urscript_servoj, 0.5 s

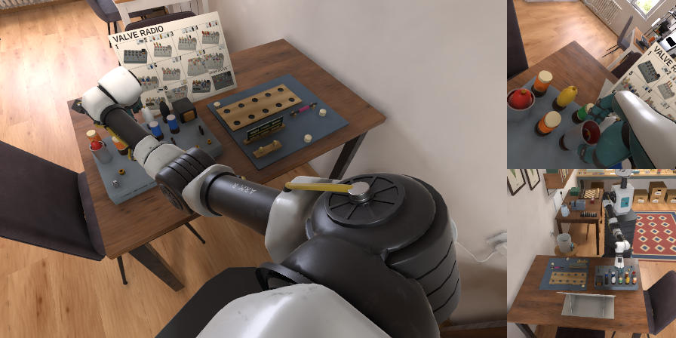R joints 54 -1 46 -11 -62 17, 710 -248 144, 1 -1 -100, 97 -25 1, 33, tips 15 21 124, 23 70 126, 6 69 125, -10 42 56, -22 42 51. Torso joints 356. Base. Head -49 53. Camera 57 -59 698, 37 -46 -81, -75 -66 2
servoj([0.9410, -0.0169, 0.7982, -0.1996, -1.0793, 0.3025])
rq_move(167)
set_thumb([0.015, 0.021, 0.124])
set_index([0.023, 0.070, 0.126])
set_middle([0.006, 0.069, 0.125])
set_ring([-0.010, 0.042, 0.056])
set_little([-0.022, 0.042, 0.051])
set_torso([0.356])
set_base([0.000, 0.000, 0.0000])
set_head([-0.8519, 0.9175])

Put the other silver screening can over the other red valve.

servoj([0.9349, -0.0161, 0.7118, -0.2114, -0.9874, 0.3254])
rq_move(206)
set_thumb([0.015, 0.036, 0.121])
set_index([0.023, 0.064, 0.124])
set_middle([0.006, 0.062, 0.123])
set_ring([-0.011, 0.042, 0.056])
set_base([0.000, 0.000, -0.0004])
set_head([-0.8525, 0.9164])
